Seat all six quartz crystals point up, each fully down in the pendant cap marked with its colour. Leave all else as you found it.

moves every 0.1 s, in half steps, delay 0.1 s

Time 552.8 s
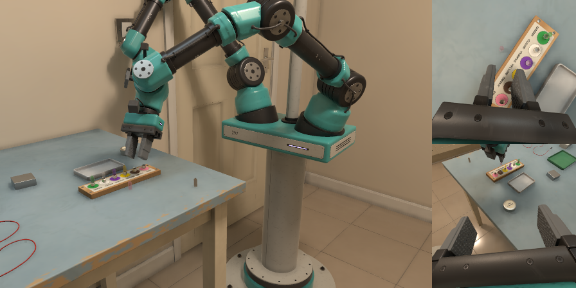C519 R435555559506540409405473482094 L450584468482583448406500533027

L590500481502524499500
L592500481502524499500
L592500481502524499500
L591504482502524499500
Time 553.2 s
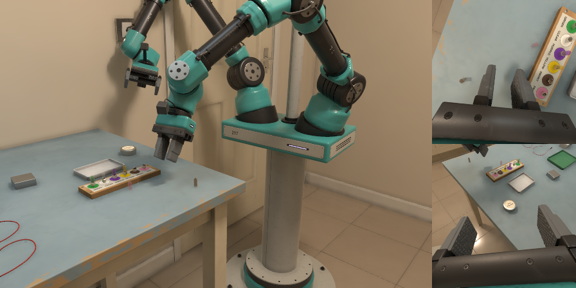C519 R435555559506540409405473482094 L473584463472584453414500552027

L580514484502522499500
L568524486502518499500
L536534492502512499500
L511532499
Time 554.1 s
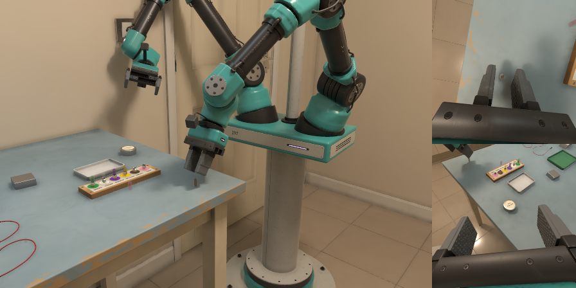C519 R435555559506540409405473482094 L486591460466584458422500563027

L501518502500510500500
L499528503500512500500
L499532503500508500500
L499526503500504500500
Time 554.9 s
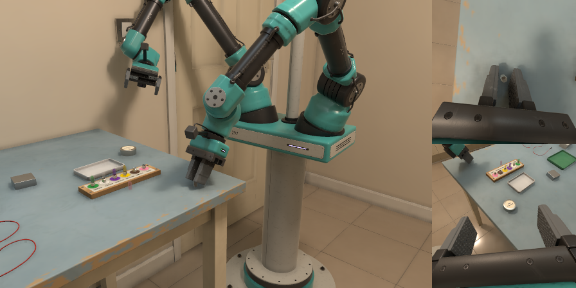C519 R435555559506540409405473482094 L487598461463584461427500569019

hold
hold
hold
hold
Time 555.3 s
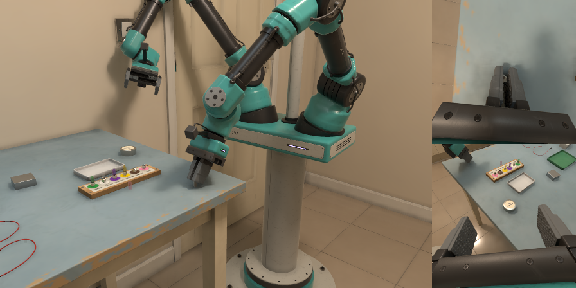C519 R435555559506540409405473482094 L487598461463584461427500569007

hold
L496474500497502499500
L487448505496504497500
L460440515495506496500
L433450523495508496500
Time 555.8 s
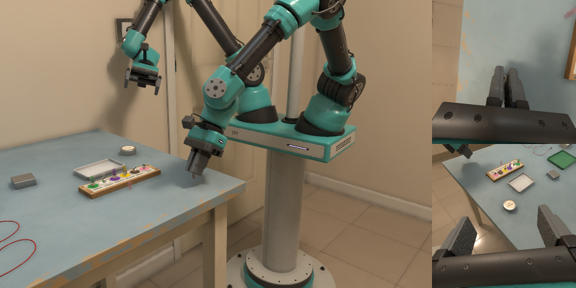C519 R435555559506540409405473482094 L484591462463584460429502570007

L413468529494508494500
L406486533494508494500
L405498534493508495500
L406502533493508495500
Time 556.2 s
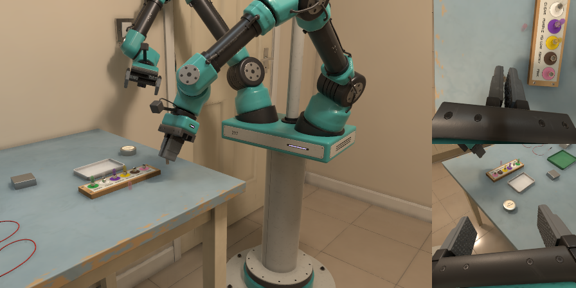C519 R435555559506540409405473482094 L466585468465584459433508574007

L407508535493508495500
L414514531494506497500
L441522521496504497500
L470528512496504497500
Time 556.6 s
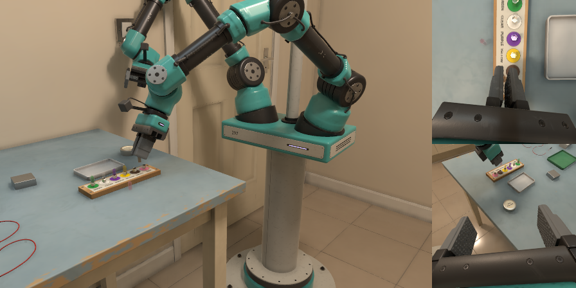C519 R435555559506540409405473482094 L447587475466583457437514577007

L489520504
hold
L500500500
hold
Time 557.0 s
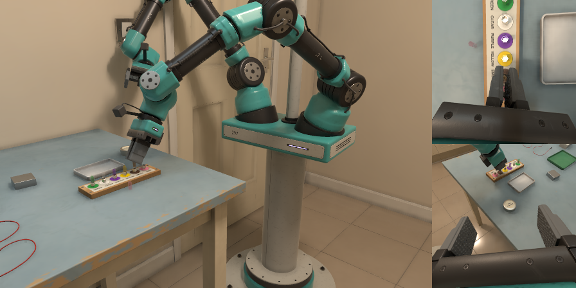C519 R435555559506540409405473482094 L444590476466583456439516577007

hold
L500502500
L500504500
L500506500
L501508502
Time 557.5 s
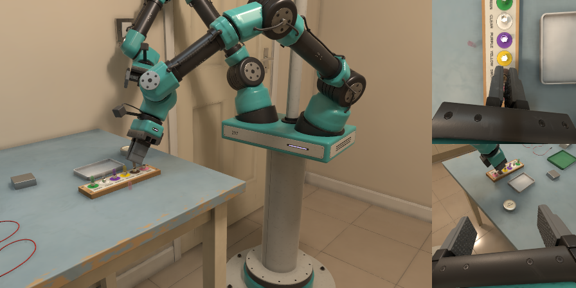C519 R435555559506540409405473482094 L444591476466583456439516577007

L499506503
L496504502
L496504502
L498504501503500501500
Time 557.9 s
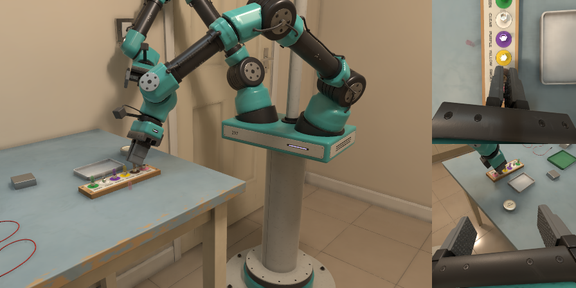C519 R435555559506540409405473482094 L444592477466583456439516577007

L500504500511500508500
L502506499517500514500
L502508499517500514500
L502506499512500509500
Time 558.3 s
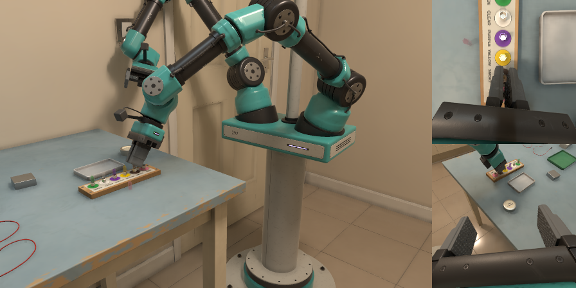C519 R435555559506540409405473482094 L444593476462584461438508578007

L500504500506500506500
L500502500
hold
hold
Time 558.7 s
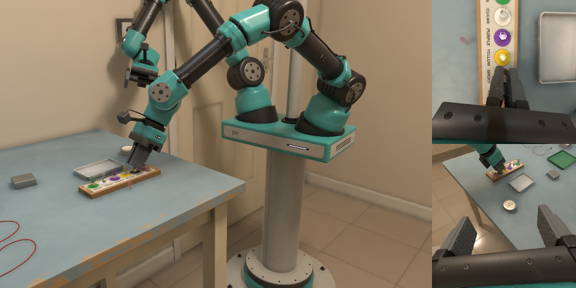C519 R435555559506540409405473482094 L444593476457584466438500578007

L500502500502500499510
L500502500502500499509
hold
hold
L501488497498498501500
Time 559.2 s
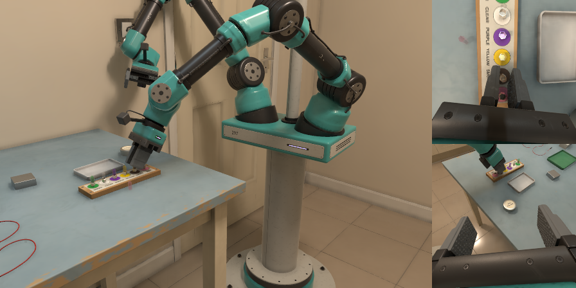C519 R435555559506540409405473482094 L444593476458584467438499578016

L500468496498494501500
L499460482500486500511
L499466457500476500500
L501482440498470501500
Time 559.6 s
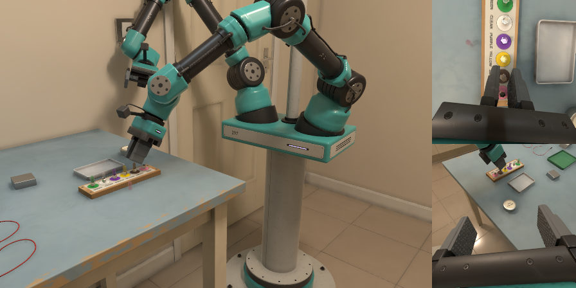C519 R435555559506540409405473482094 L444588474459584464434500575016

L501492436498466501500
L501498436498466501500
L502502437498468501500
L502508449498474501500
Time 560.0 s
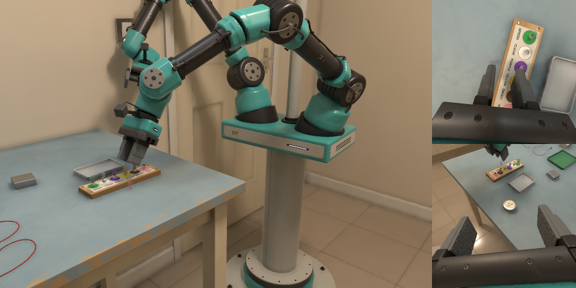C519 R435555559506540409405473482094 L444586459470583454416500555027

L501514468497482499500
L500514484499490498500
hold
hold
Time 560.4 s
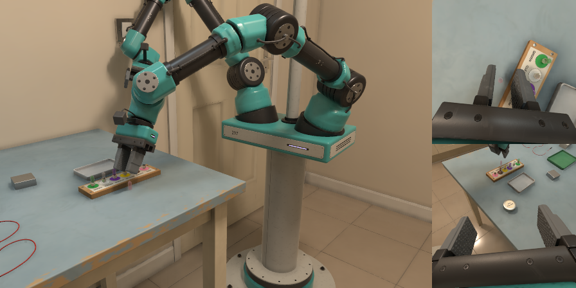C519 R435555559506540409405473482094 L445588453476583450410500544027

hold
L500516500500498500492
L502532499
L502536499500498500500
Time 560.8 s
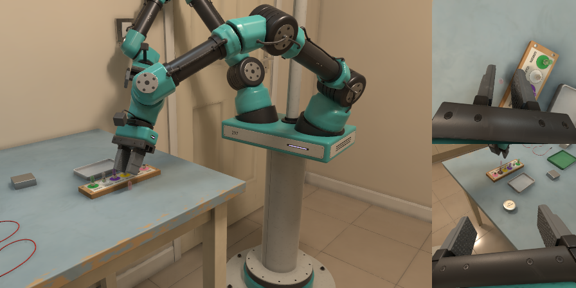C519 R435555559506540409405473482094 L445589453476583450410500544024

L500524500
L501516502
L500504500
hold
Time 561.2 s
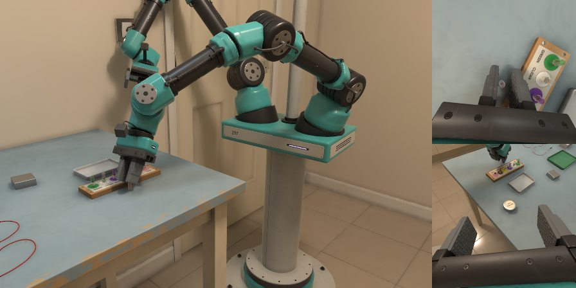C519 R435555559506540409405473482094 L445595453476583450410500543019

L500500500500500500481
hold
hold
hold
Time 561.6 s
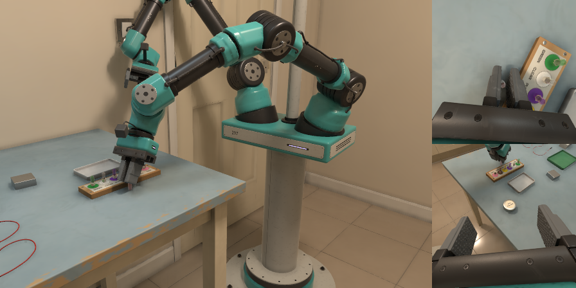C519 R435555559506540409405473482094 L445595453476583450410500543008

hold
hold
L499470503
L496442509498502496500
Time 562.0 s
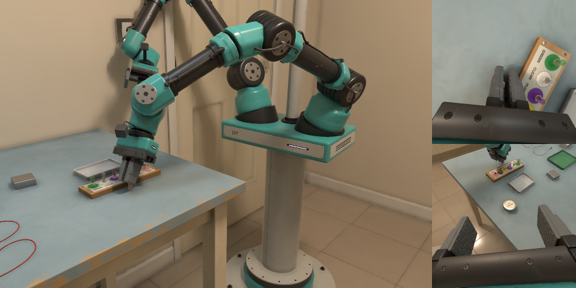C519 R435555559506540409405473482094 L445595453476583450410500543007

L487442539495504491500
L476460572493506488500
L468476592492508486500
L470496591495506487500
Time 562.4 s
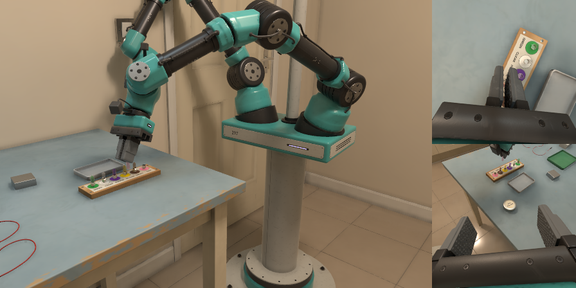C519 R435555559506540409405473482094 L441583464480582447412507546007

L477508574494504489500
L484510550496504493500
L491506525
hold
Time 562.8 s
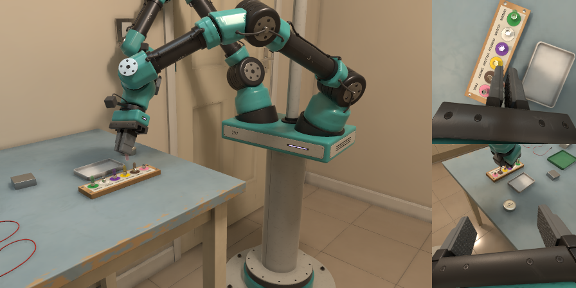C519 R435555559506540409405473482094 L437584478483582445414515549007

hold
hold
L516500500499496498500
L533500502499492498500
L546502505500488500500
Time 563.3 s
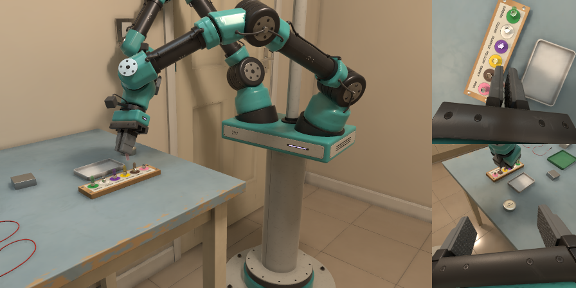C519 R435555559506540409405473482094 L438585478484582445414516548007

L550506504500488500500
L537512505500490500500
L517516502
L507514501502496499500
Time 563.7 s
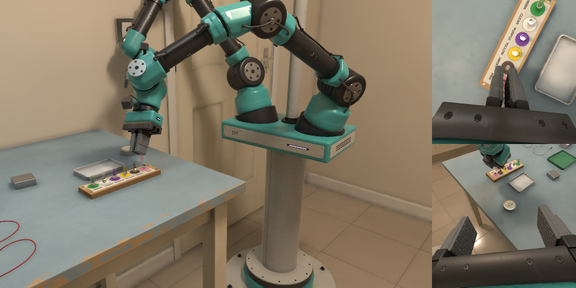C519 R435555559506540409405473482094 L447586479488582444410515541007

hold
L500500500500500500500
hold
L500502500
L500506500
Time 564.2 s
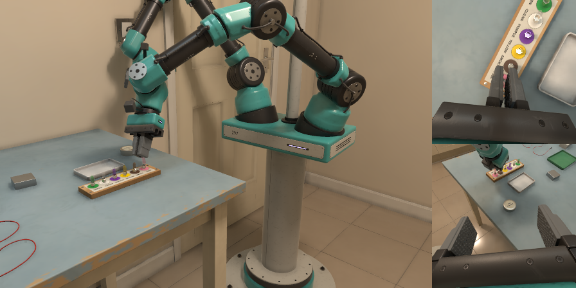C519 R435555559506540409405473482094 L448588479489582444409515540007

L500510500
L499508498
L497506499
hold
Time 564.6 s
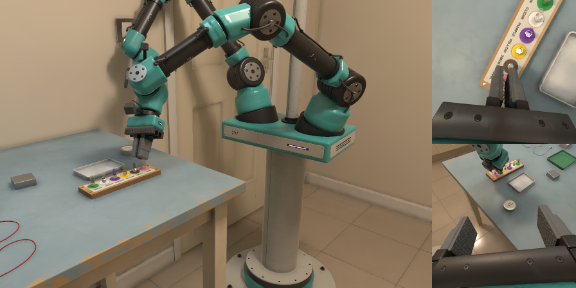C519 R435555559506540409405473482094 L448589479489582444409515540007

L496506502
L498508501503500505500
L502510499506500515500
L505506497509500520500
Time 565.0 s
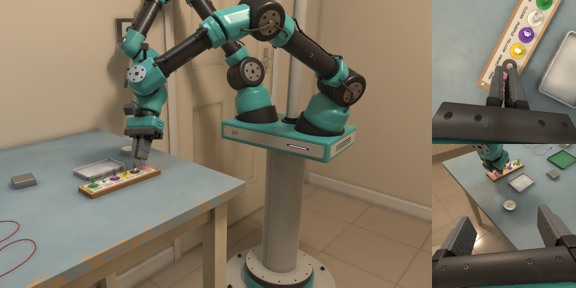C519 R435555559506540409405473482094 L448590479488582444409514540007

L505508497508500519500
L504506498505500513500
hold
hold
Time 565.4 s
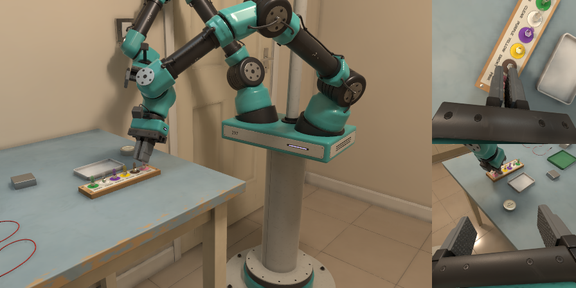C519 R435555559506540409405473482094 L449591479478583449408500540007

L500502500501500497510
L500502500501500497509
L500502500500500500500
hold
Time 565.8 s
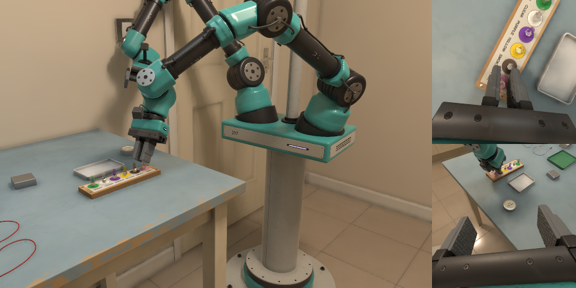C519 R435555559506540409405473482094 L449591479478583449408500540016

L500498500
L502480499
L501456497500500500511
L501432493
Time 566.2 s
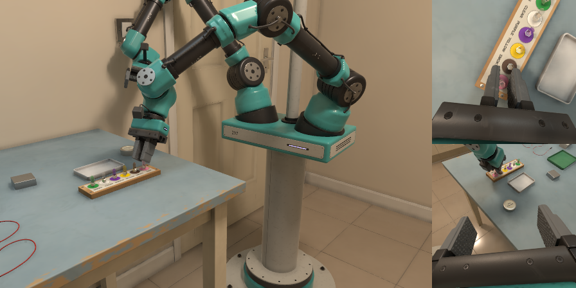C519 R435555559506540409405473482094 L449590479478583449408500540016

L502420487500500500540
L508418473500500500540
L512430455500500500540
L517450439500500500540
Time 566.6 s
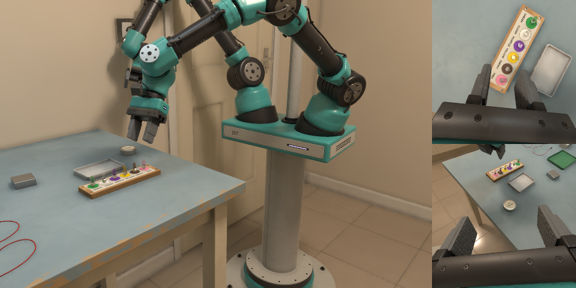C519 R435555559506540409405473482094 L450574476477583449408500540043

L520474432500500500540
L518488440500500500533
L512494455
L506498478
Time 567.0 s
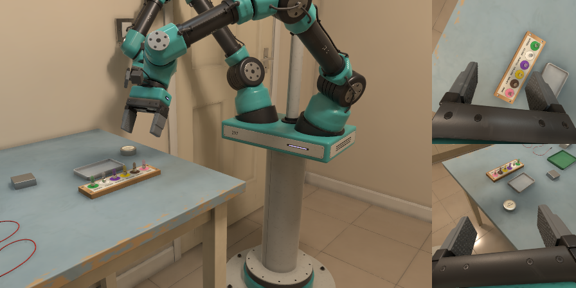C519 R435555559506540409405473482094 L453566463478583449408500540079

L502500492
hold
hold
hold
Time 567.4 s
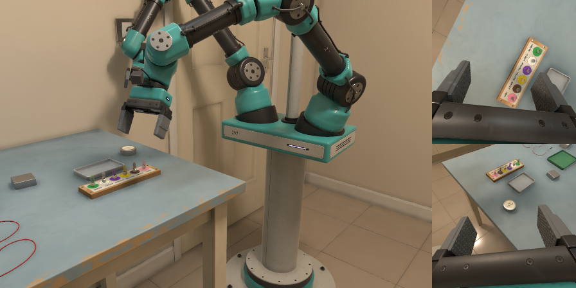C519 R435555559506540409405473482094 L454566460478583449408500540094

hold
hold
hold
hold
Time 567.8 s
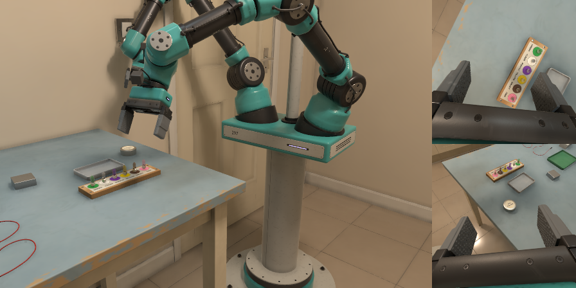C519 R435555559506540409405473482094 L454566460478583449408500540094

hold
hold
hold
hold
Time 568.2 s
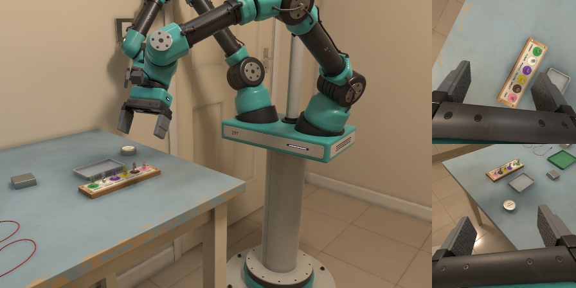C519 R435555559506540409405473482094 L454566460478583449408500540094

done
